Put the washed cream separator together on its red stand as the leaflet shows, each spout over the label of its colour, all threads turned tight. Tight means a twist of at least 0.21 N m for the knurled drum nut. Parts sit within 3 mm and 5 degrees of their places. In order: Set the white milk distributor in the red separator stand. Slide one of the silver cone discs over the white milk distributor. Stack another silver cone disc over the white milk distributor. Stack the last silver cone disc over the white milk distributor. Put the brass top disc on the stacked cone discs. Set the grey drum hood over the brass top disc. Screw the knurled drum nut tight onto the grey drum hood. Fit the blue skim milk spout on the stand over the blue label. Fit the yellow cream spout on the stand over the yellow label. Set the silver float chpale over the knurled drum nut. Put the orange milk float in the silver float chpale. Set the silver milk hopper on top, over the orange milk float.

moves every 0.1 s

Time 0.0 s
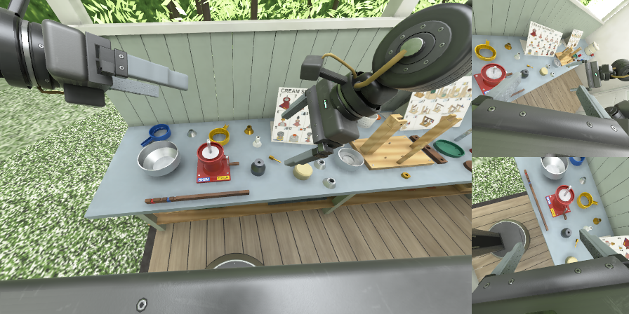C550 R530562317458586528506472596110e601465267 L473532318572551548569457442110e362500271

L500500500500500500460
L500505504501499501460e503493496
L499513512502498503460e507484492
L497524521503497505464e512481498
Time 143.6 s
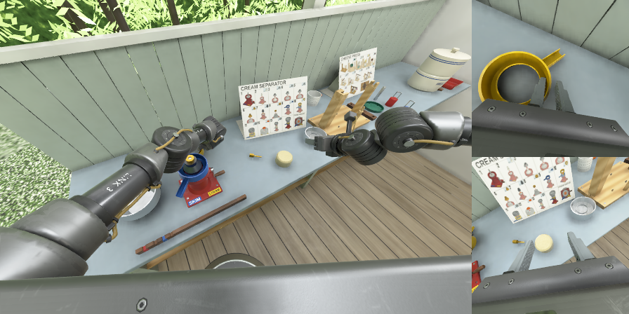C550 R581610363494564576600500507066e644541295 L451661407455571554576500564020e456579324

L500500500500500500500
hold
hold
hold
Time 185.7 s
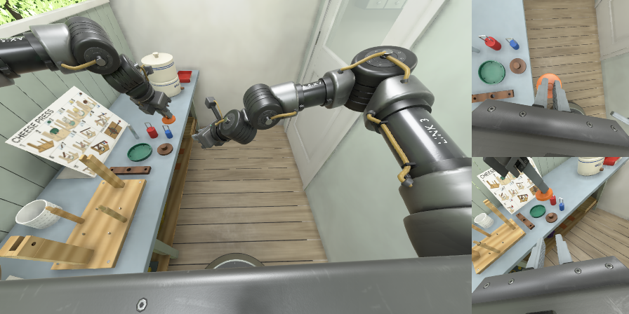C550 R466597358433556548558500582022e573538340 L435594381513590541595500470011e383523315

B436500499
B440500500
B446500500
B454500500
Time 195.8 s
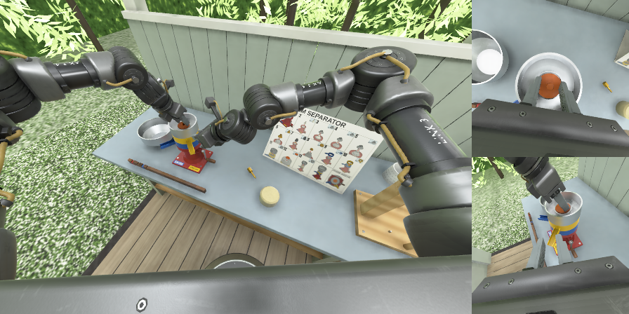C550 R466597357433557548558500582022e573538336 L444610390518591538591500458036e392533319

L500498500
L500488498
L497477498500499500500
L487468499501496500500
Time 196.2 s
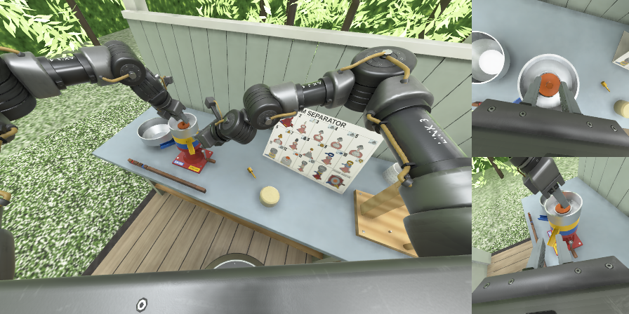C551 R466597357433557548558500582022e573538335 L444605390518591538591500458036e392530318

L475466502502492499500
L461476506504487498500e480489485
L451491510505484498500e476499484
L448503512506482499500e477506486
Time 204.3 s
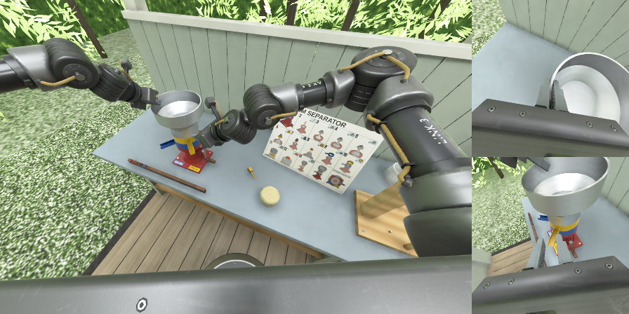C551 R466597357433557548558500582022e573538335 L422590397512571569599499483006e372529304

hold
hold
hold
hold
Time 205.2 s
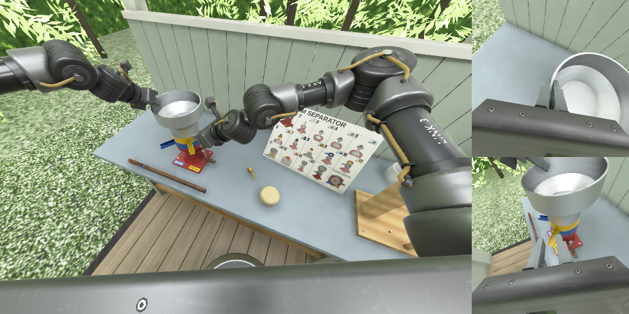C551 R466597357433557548558500582022e573538335 L422590396512571569599499483006e372529303

hold
hold
hold
L500501500
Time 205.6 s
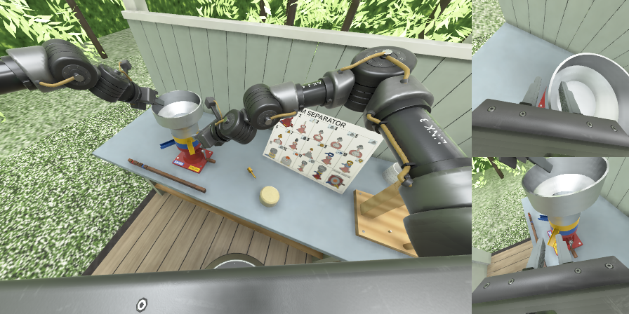C550 R466597357433557548558500582022e573538336 L422589396513571570599499483036e371529303

L500499500
L500490498
L499478495
L497465489e497478489
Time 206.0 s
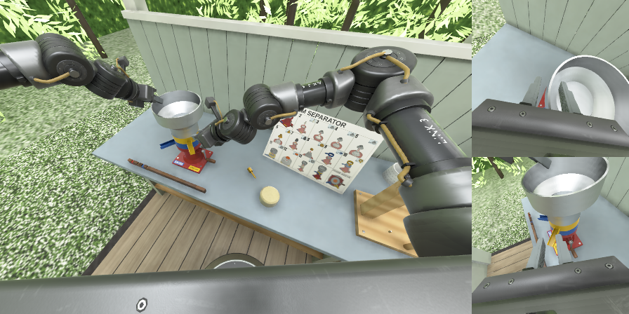C551 R466597357433557548558500582022e573538335 L422585396513571569599499483036e371527302

L493459481
L487462468
L482473457
L478480453
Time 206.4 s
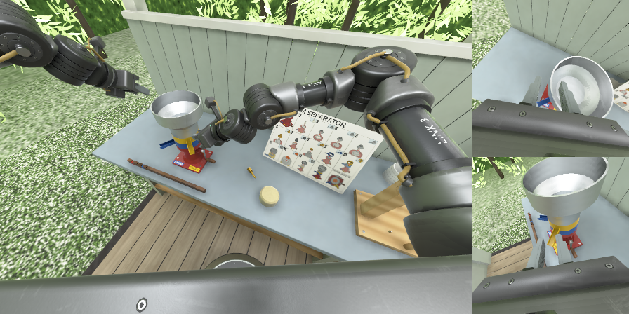C550 R466597357433557548558500582022e573538335 L417571384513571570599499483036e364520292

L478484455
L483487462
L489491472
L495496486
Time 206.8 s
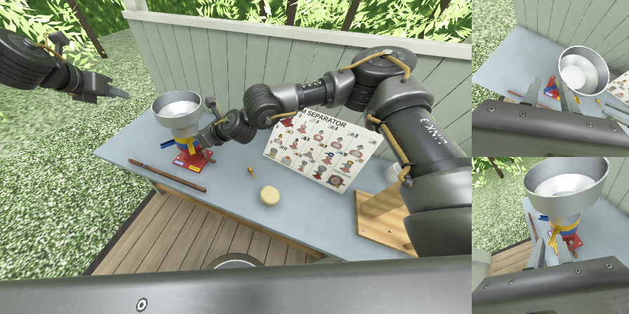C550 R466597357433557548558500582022e573538336 L410565368513570570599499483036e356520279

L498499496
hold
hold
hold
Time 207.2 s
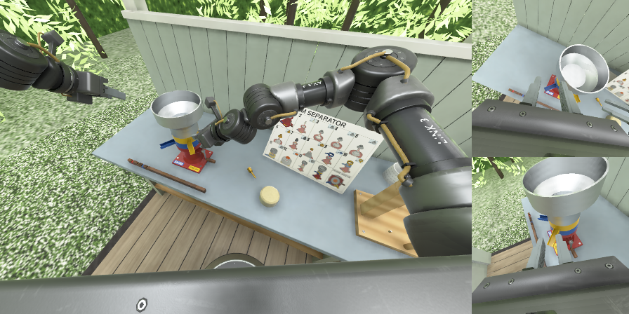C551 R466597357433557548558500582022e573538335 L409565367513571569599499483036e355520278

hold
hold
hold
hold
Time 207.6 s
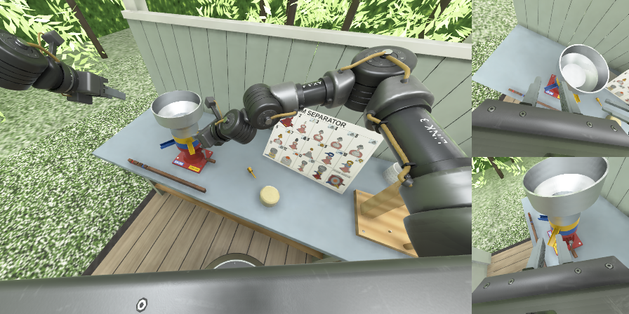C550 R466597357433557548558500582022e573538336 L409565367513571569599499483036e355520278

hold
hold
hold
hold
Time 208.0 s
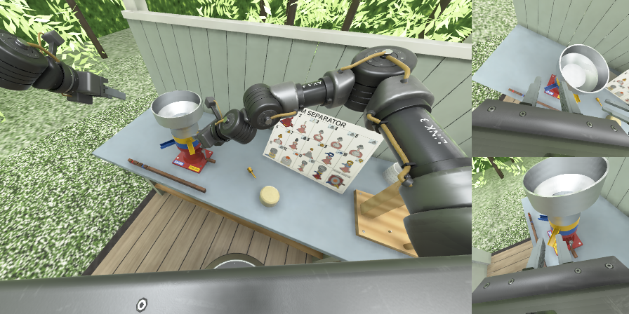C550 R466597357433557548558500582022e573538336 L409565367513571569599499483036e355520278

done
